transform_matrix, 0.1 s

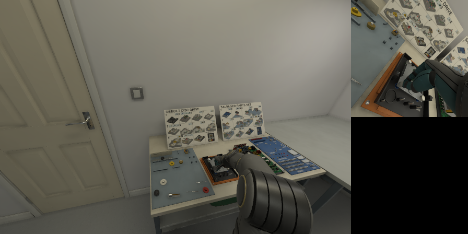R 449 -183 47, 0 0 -100, 99 -15 0, 0, tips 12 34 104, 14 42 105, 5 37 53. Base. Camera 30 141 628, 87 -16 -46, -18 -98 0
matrix: 0.146 0.989 -0.001 0.449 0.989 -0.146 0.000 -0.183 0.000 -0.001 -1.000 0.047; gripper: 0.000; thumb: 0.012 0.034 0.104; index: 0.014 0.042 0.105; middle: 0.005 0.037 0.053
base: 0.000 0.000 0.000

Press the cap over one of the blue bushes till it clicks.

matrix: 0.197 0.980 -0.001 0.449 0.980 -0.197 0.000 -0.208 -0.001 -0.001 -1.000 0.055; thumb: 0.014 0.042 0.101; index: 0.015 0.035 0.103
